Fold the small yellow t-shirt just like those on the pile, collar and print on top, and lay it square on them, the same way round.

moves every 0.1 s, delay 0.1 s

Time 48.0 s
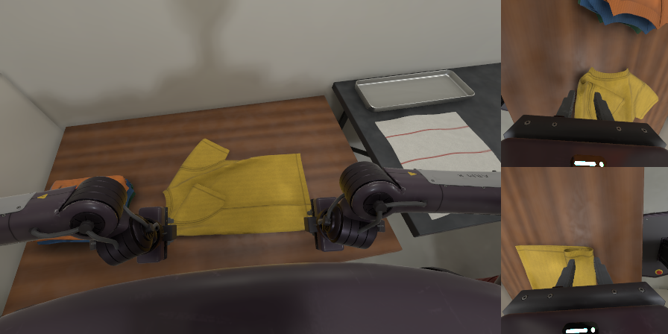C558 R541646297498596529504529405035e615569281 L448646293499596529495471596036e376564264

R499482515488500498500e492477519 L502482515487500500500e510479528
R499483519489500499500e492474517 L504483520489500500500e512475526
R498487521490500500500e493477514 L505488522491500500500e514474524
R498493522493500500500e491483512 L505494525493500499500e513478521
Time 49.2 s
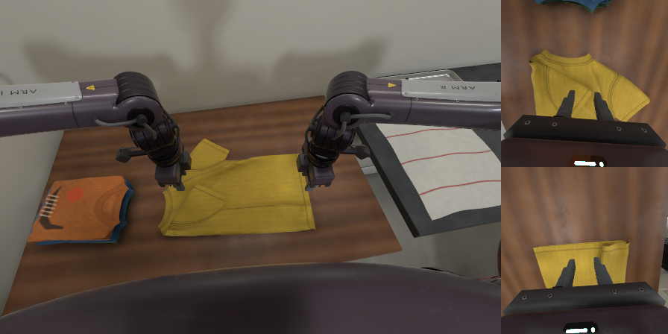C558 R540640324500600503505503400035e605547296 L454640327499600503495497600036e396543290

R499501518499500500500e488491509 L504502528
R499501518 L504501528500500500500
R498501518499500500500 L505501528
R498502518 L505501529499500500500
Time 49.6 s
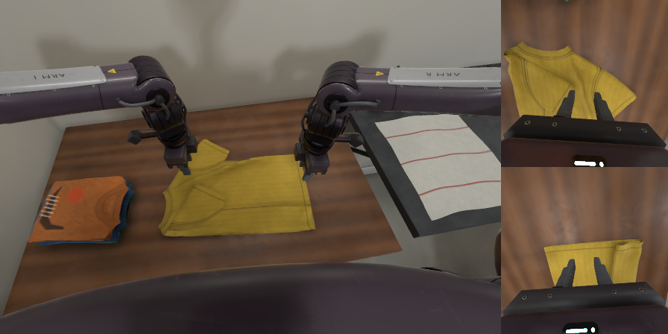C558 R539641333500600501505501400035e600545299 L456641339500600502495498600036e403544295

R498502518 L505502529
R499502517500500500500 L505502528
R498502516 L504502527
R498502516 L504502526
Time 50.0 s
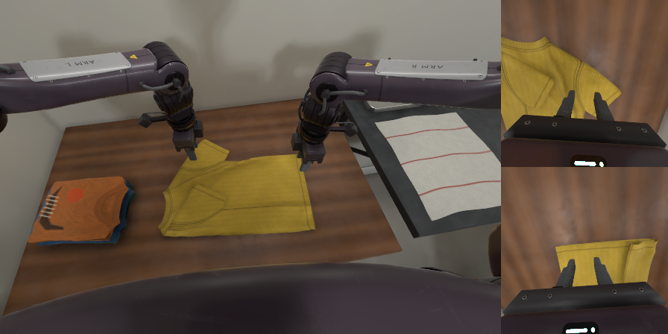C558 R539642340500600501505501400035e596546302 L459642352500600500495500600036e413546300

R498502515 L504502524500500500500
R499502513 L504502521
R499501510 L503501518
R499501509 L502501516
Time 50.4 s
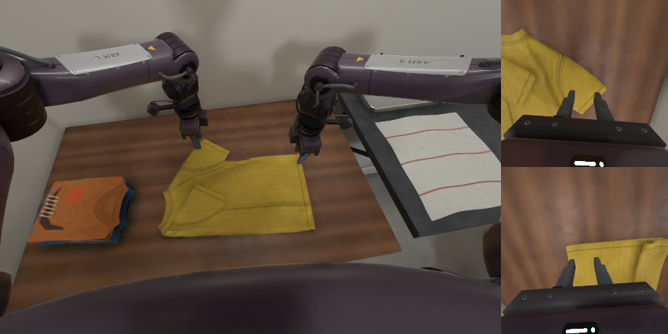C558 R538643347500600501505501400035e593547304 L460643362500600500495500600036e423548303

R499501507 L502500512
R499501505 L501500509
R500500503 L501500506
R500499502 L500501503
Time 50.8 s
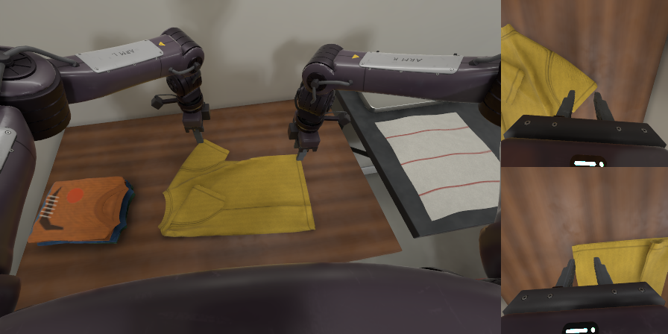C558 R538644350500600501505501400035e591547305 L461644367500600500495500600036e428549305

L500500500
R499499499
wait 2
R500500499 L499500498
R499503499499500499500 L499503498
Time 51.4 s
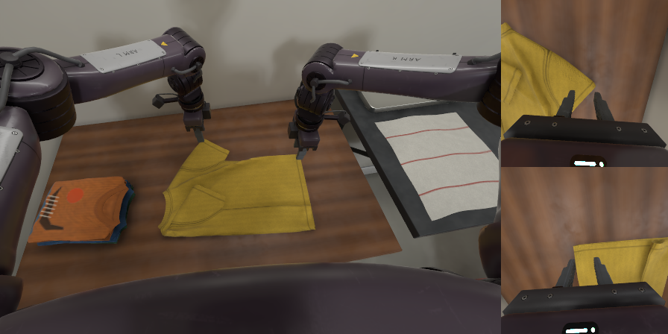C558 R538644350500600501505501400035e591547305 L462644368500600500495500600036e429549305

R499507499 L500507498
R499510499499500500500 L500510498
R499512500 L500512497
R499514500 L501514497
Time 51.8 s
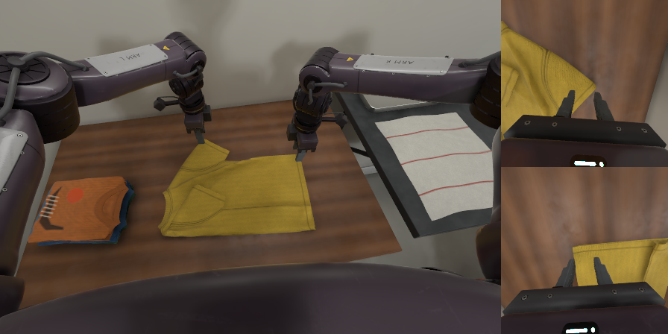C558 R538648350500600499505499400035e589549306 L462648368500600500495500600036e430552305

R499514499e492504505 L501514497
R499514499e492505504 L500514497
R498513500 L500514496e508508501
R498511499 L500511497
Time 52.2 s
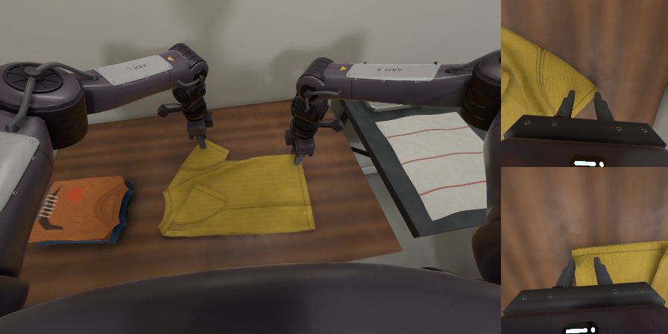C558 R538654351500600499505499400035e587551307 L462654367500600500495500600036e431555305

R499507499 L500507498
R500504499 L500504498
hold
hold
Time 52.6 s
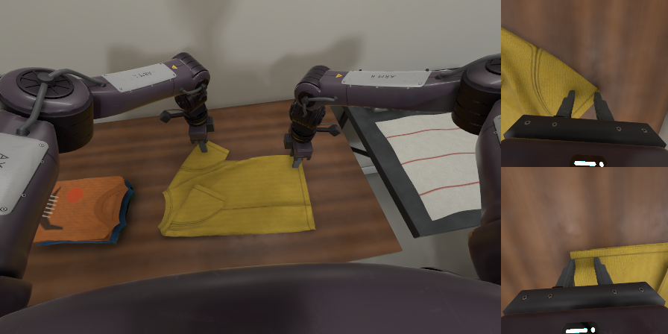C558 R537657351500600499505499400035e586553307 L462657367500600500495500600036e432556305

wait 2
L499499498
hold
L499498497
hold
L499499498
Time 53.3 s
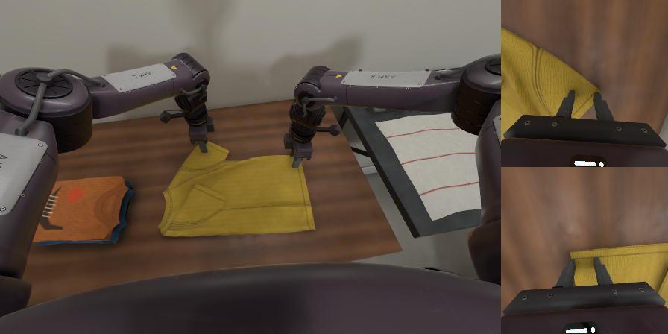C558 R537657351500600499505499400035e586553307 L462657367500600500495500600036e432556305

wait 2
R499500499 L499501498
R499501499 L499503498
R500501498 L500503498
R500501498 L500503498
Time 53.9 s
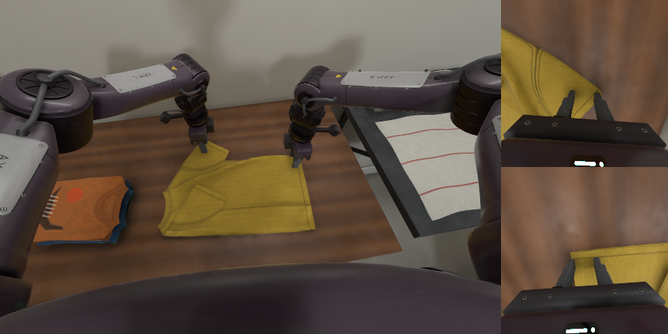C558 R537657351500600499505499400035e586553307 L462658367500600500495500600036e432557305

R500501499
R500501499
R500502499
hold
R500502499
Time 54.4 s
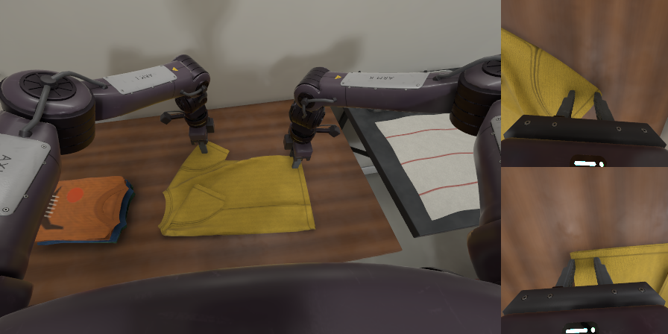C558 R537658351500600500505500400035e586553308 L462658367500600500495500600036e432557306

R500502499500500500497 L500502498500500500496
R500502498
R500502497500500500492 L500502498500500500490
R500502496 L500502497500500500490
R500502496500500500496 L499502497500500500497
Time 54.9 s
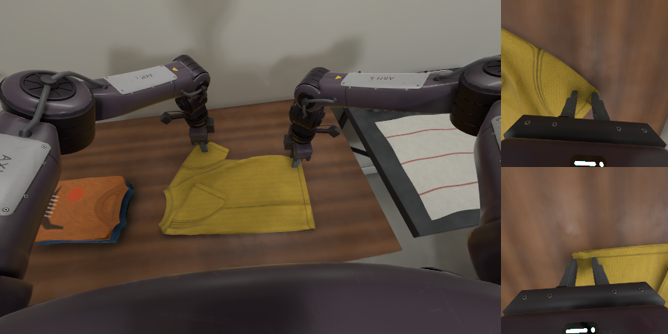C558 R537658351500600500505500400027e586553308 L462658367500600501495499600026e432557306

R500502496
R500502496500500500496 L500501497499500500493
R500502495 L500501496
R500502495500500499496 L500502496500500500496
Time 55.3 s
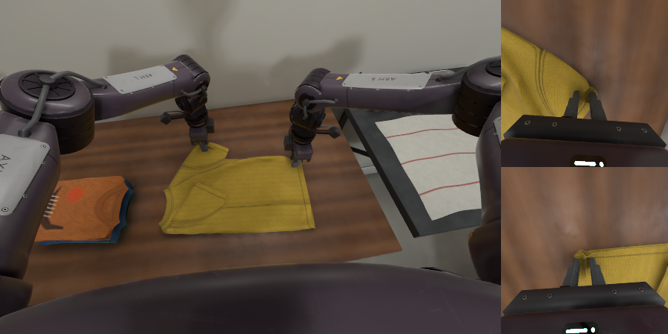C558 R537658350500600500505500400019e587553307 L462658367500600500495500600019e432557306

R500502495
R500503495499500500496 L499502497500500500496
R501502495 L499502497
R501502495500500500494 L499502497500500500494
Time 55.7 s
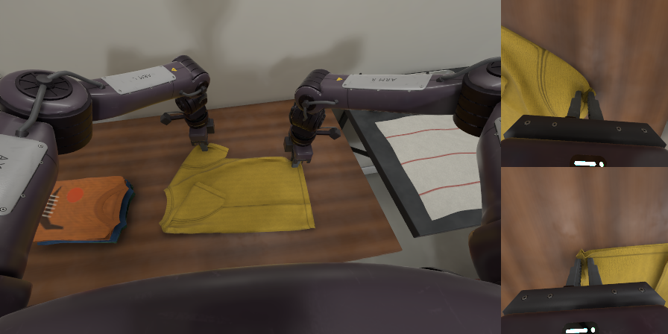C558 R537658349500600500505500400012e587553307 L462658366500600501495499600012e431557306

R500503495500500500494 L499502496499500500494
R500503496
R500503495 L500503497
R500502495 L500503496
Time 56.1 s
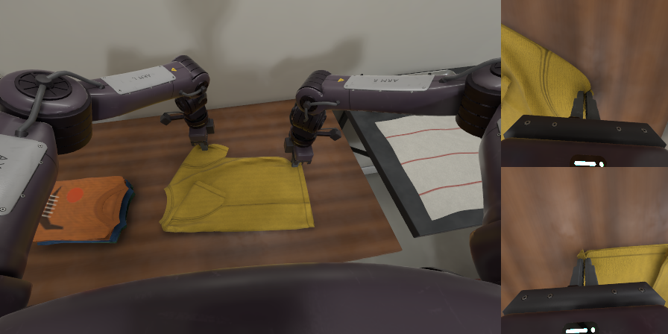C558 R537658348500600500505500400003e588553307 L462658366500600500495500600004e431557306

hold
R501503497
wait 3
R501502497 L499501497
R501501497500500499500 L499500497500501500500
R500500497 L499497497
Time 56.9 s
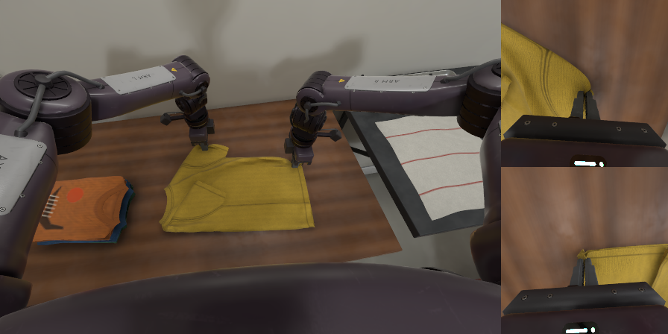C558 R537658347500600500505500400003e588553306 L462658366500600500495500600004e431556305

R500499497 L498493497
R500497497501500500500 L498488497502500500500
R500495497502500500500 L498485497
R500493497503500500500 L498482497503500500500
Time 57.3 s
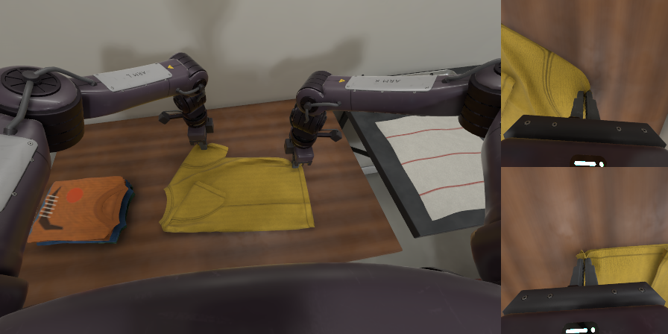C558 R537657346500600501505501400003e590553305 L462654365500600502495498600004e427553304

R500493497504500500500 L498480497504500500500
R500493497505500500500 L497479496504500500500
R500493496505500500500 L498479494505500501500
R501494495505500500500 L498479491505500501500
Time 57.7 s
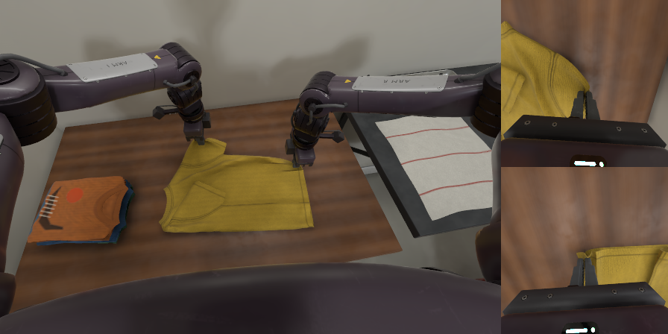C558 R537654346500600507505507400003e593551304 L461646364500600507495493600004e419548303

R501495495506500501500 L499481488505500500500
R500495495507500501500 L499482486506500500500
R500495495507500500500 L499484484506500500500
R500495495506500500500 L499485483506500500500
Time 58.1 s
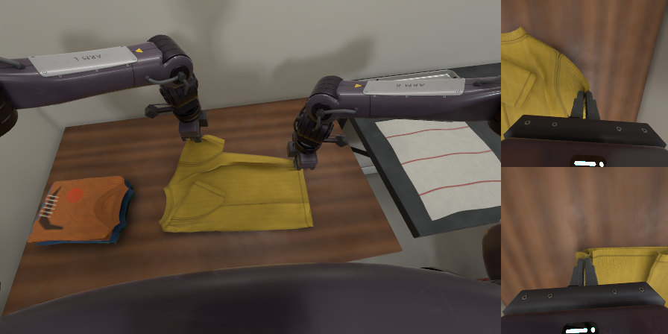C558 R538652344499599517505517402003e597550301 L461638359499599516495484599004e410544299

R500496494507500500500 L500487482506500501500e487491492
R500497494507500500500 L500489482506500501500
R500497494507500501500 L500491480506500500500
R501497495507500501500 L501492480506500500500
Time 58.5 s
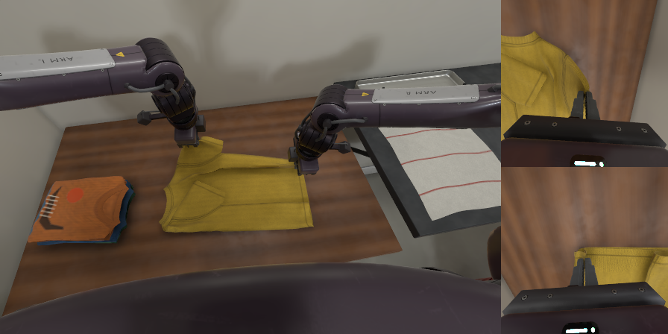C558 R538651342500596527505527404003e601550299 L461633352499597525496474597004e403540294

R500498494506500500500 L501493479505500501500
R500499494506500500500 L501494479505500501500
R500499495506500501500 L501495479506500500500
R500498495506500501500 L501497478506500500500
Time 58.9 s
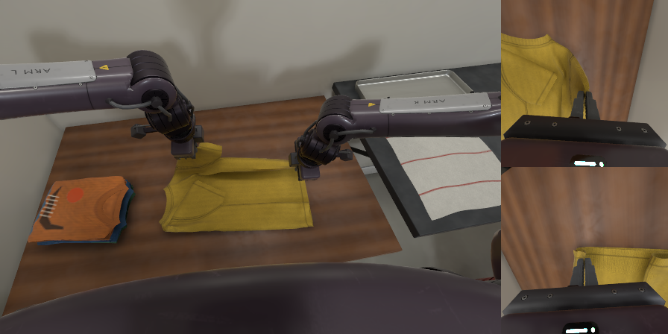C558 R538650340499593536504536407003e604551296 L461630343498594534496466594004e398540291

R500498494506500500500 L501498478505500500500
R500500494507500500500 L501500478505500500500e497499497
R500501495507500500500 L501503478505500501500e499499499
R500500495506500501500 L501506479505500501500
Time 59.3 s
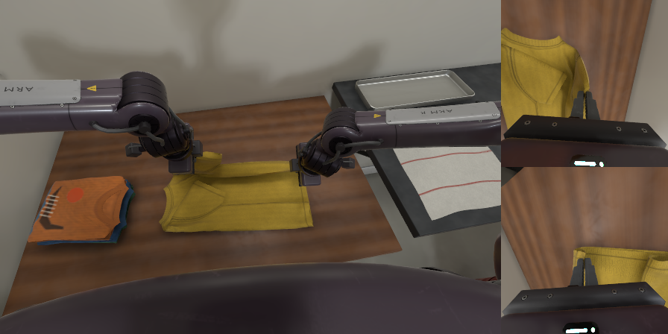C558 R538650338499589545504545411003e606552295 L461629334498591542496458591004e396539289

R500500495506500501500 L501508480504500500500
R500501495506499500500 L501509480504500500500
R500501495505499500500e502501498 L501511481505500500500
R500501495505500500500e500500500 L501512482504500500500
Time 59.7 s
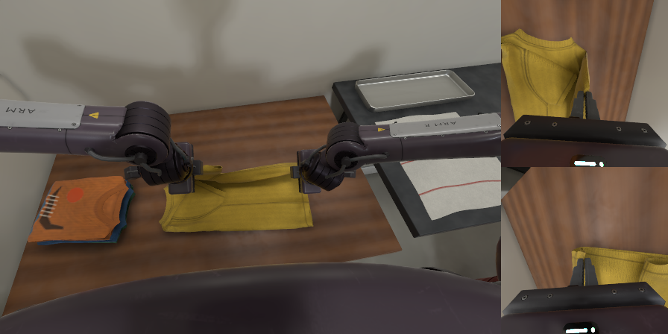C558 R538651337498585552505552415003e607553293 L462633325498588548496452588004e396543290

R500502496506500500500 L501512482504500500500
R500502496506500501500 L501514483504500501500
R501502495505500501500 L502515484504500501500
R501502495504500500500 L502516486503500500500e507511505
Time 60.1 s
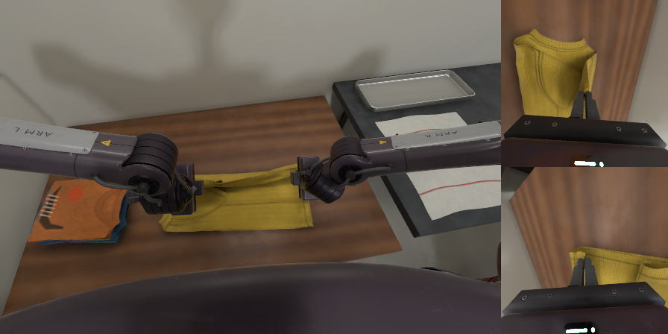C558 R538651335497580559504559420003e609554292 L462639318497585553496447585004e398548292

R500502496504500500500e503506497 L501518487503500500500e506512505
R499502497504500500500e504507495 L500517489503500500500e506513504
R500502497503500500500e503506496 L500516489502500500500
R500502497503500500500e502505497 L500515492502500500500
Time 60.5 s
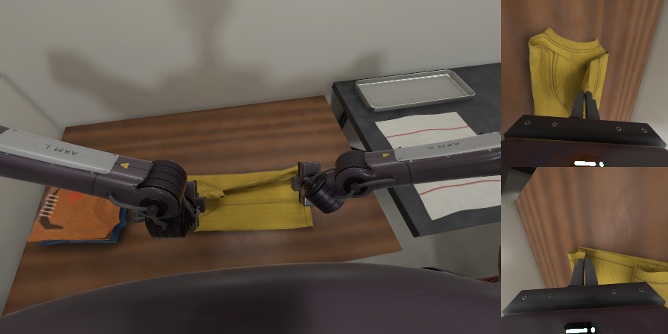C558 R538653334498577564504564423003e610557290 L462647313497582557496443582004e401553294

R500501497e502504497 L500513494
R500501497502500500500e503503498 L500510495501500500500
Re502504498 L500507495
R500501499 L501505496
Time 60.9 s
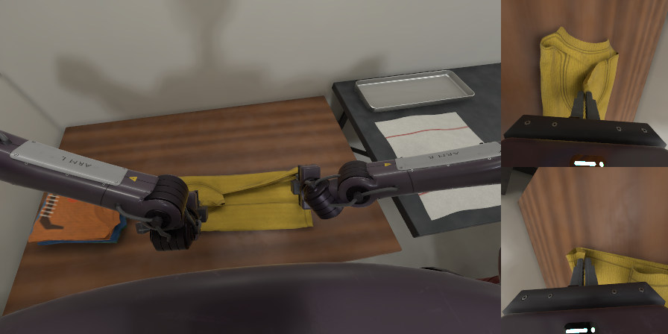C558 R539654333498575566504566425003e611559289 L462653311497581558496442581004e402556294

Re501505497
L500501499
hold
hold
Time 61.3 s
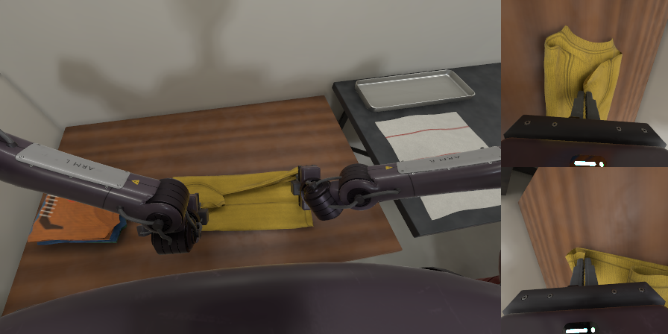C558 R538654333498575566504566425003e612559288 L462654310497581558496442581004e402557295

hold
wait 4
R500499496501500501500 L501498500501499500500
R500499494e505500497
R500498494501500501500e505503494 L500498499
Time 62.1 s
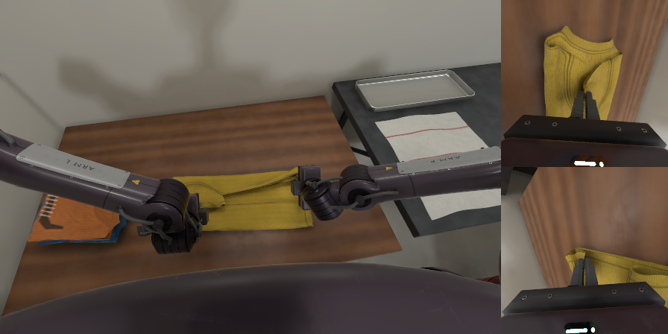C558 R538654332497575567504567426003e612559287 L463654311497581559496441581004e402558295

R500498493e504503495 L500497500
R501499493e504503495 L500497500
R500499494e504504495 L499497500
R500499496
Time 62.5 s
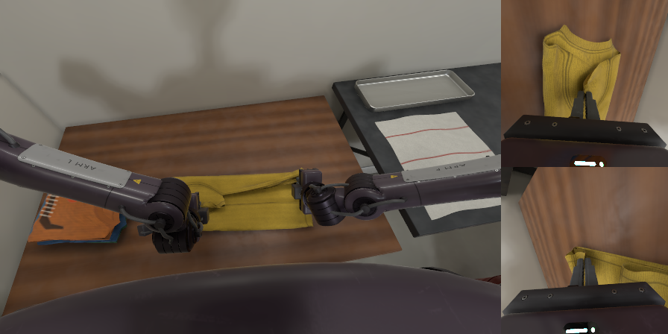C558 R539653330496574567503567426003e614561285 L463653311497581559496441581004e402557295

hold
hold
hold
R500499499500500500517 L500499499501500500516
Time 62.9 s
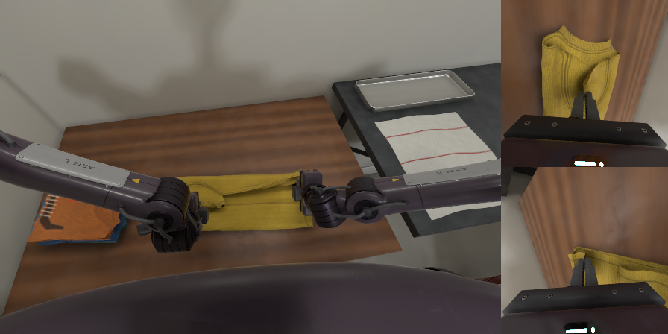C558 R539653329497574567503567426003e614561285 L462653311497581559496441581004e402557295

hold
hold
hold
hold
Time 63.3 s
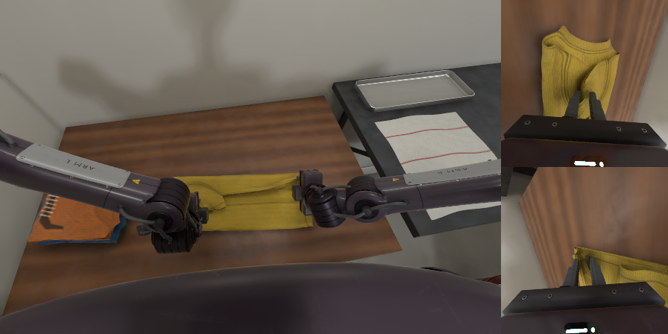C558 R539653329497574567503567426020e614561284 L462653311497580559496441580020e402557295

hold
L500499498
R500499497 L501499497
R500498495500500500506e503503496 L501497495499500500506
R500495492e505502494 L501494492
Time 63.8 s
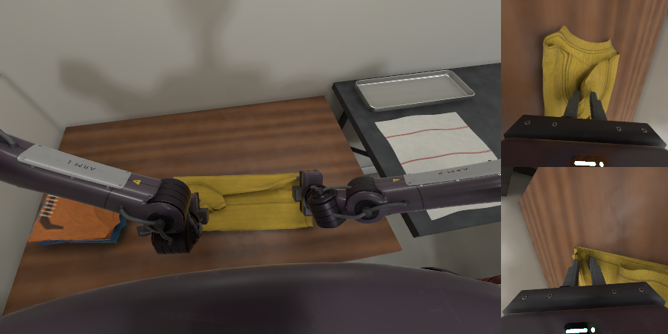C558 R539653329497574567503567426020e615561284 L463652310497581559496441581020e402558294

R500492489499499500513 L500492490499500500512
R501488488497500500500 L500487489497500500500
R500486487496500500517 L500484490496500500515
R499485488495500500500 L500483493495500500500e500485503
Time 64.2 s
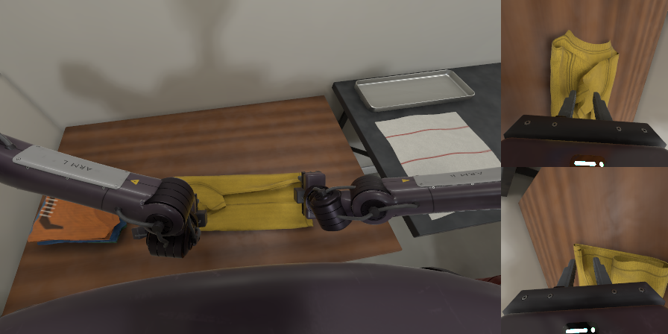C558 R538648324496577564503564423039e618562279 L463647306497583555496444583039e402558294

R499485491494500499500 L499484495494500500500e499476503
R500484493492500499500e493511508 L499484497494500500500e498474499
R500481493490500499500 L498484497492500499500e493470494
R500479493488500499500 L497482497490500499500e489467490
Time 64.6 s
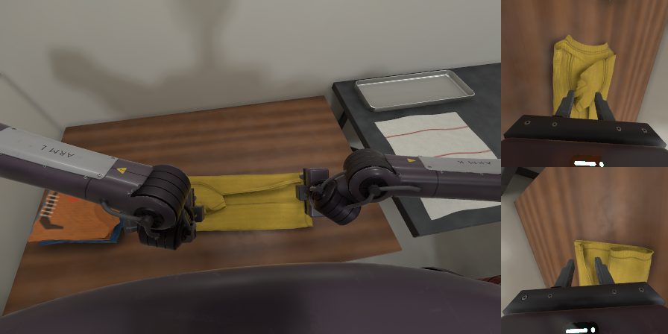C558 R538641321496584554504555416039e616565281 L462640305497588547496453588039e401547294

R499478496487500498500 L496480497489500499500
R497479497487501498500e487484522 L497479498489500499500
R496479498487501498500e488478520 L496480500489500500500
R495479499487500498500e488471518 L496480503489500500500e491480488
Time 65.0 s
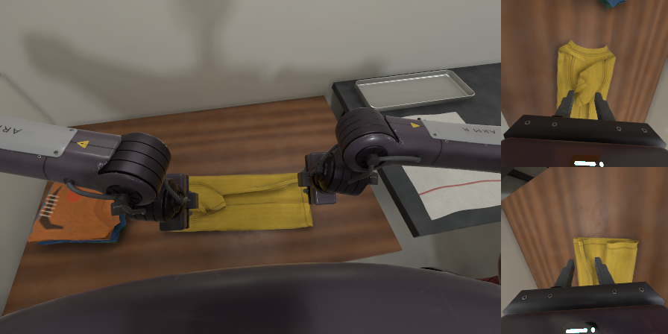C558 R538632320498593537504538407039e611558289 L461631305498595531496469595039e395538289

R493479500487500499500e487468516 L496480505490500499500e495477488
R493480501487500499500e487470513 L497480507491499499500e497487492
R493482502489500499500e488475510 L497482507491499499500e497489493
R494484502490500499500e489480508 L497485506492500499500e500485494
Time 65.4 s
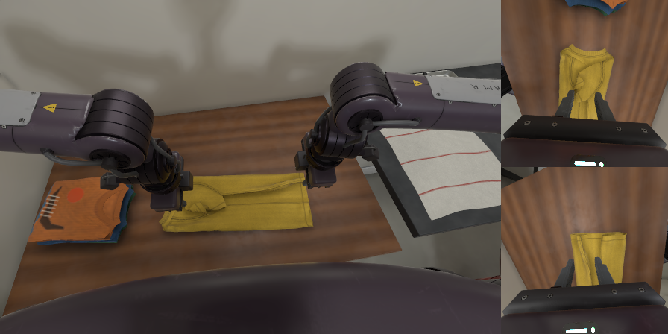C558 R535623320499598520504520402039e606545295 L459623308499599517495483598039e393530284

R495487501492500499500e490485506 L497487506494500500500e501486496
R496491501494500500500e492488505 L497490504496500500500e503489497
R497494501496500500500e495490503 L499494502497500500500
R498496500498500500500e496493502 L500496501
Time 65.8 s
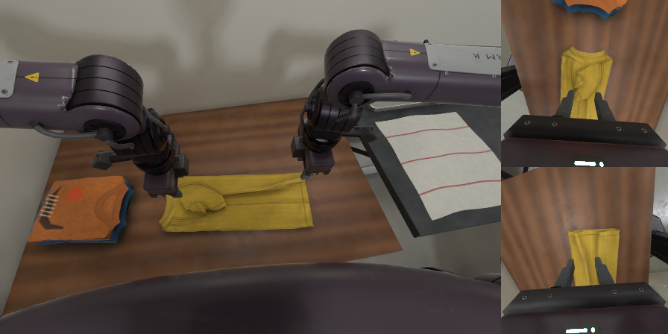C558 R533619321499600510504510401039e603539296 L458619310499600510495490599039e393525282

R499498499
hold
R500499499
hold
R500500499 L500500499
R500501500500499500500 L500501500
